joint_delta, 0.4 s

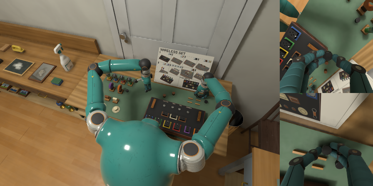R joints 88 45 -88 53 -82 73 -84, 609 -258 31, 0 -1 -100, 34 -94 1, 19, tips 0 -19 146, 12 17 148, -12 16 147. L joints 99 56 -71 107 -81 92 110, 436 121 211, 0 0 -100, 79 61 0, 16, tips 0 23 145, 12 -13 145, -12 -9 147. Torso joints 471. Base. Camera -171 -143 1118, 50 27 -82, 36 -93 -8

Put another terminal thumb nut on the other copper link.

R524529505542503524498483t500511495i500490496m500492496 L497427472478469473702485t500489497i500501500m500513495 B500500500
